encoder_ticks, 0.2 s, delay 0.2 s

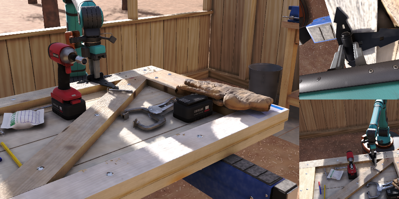R joints 20 16 86 0 78 68, 775 -257 903, 0 0 -100, 100 3 0, 21. Camera 1966 -897 1292, -74 57 -35, 61 79 -2
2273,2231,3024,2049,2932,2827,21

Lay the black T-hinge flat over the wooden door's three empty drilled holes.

2260,2215,3024,2049,2949,2843,0
